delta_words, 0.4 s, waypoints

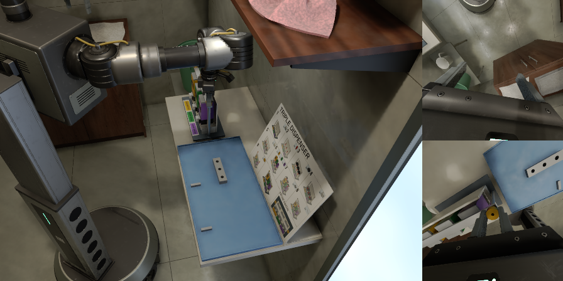R 2 887 1083, 0 100 0, -5 0 -100, 25. L -591 681 1483, 0 100 0, -88 0 47, 110. Camera 1941, 1 72 69, 100 -1 0

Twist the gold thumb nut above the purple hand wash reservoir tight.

R right 0 cw 56 close 10 L right 1 tipaway 0
